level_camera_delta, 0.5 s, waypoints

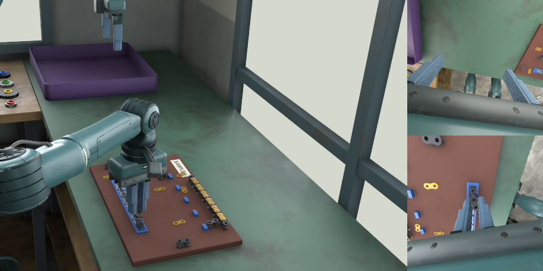R -95 659 994, -1 100 0, -77 -1 -64, 13. L -224 460 1514, 0 100 0, 39 0 -92, 110. Base. Camera 727, 3 44 90, 100 -7 0

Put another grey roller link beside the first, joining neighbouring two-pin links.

R494509528501534500487 L500500500 B500500500
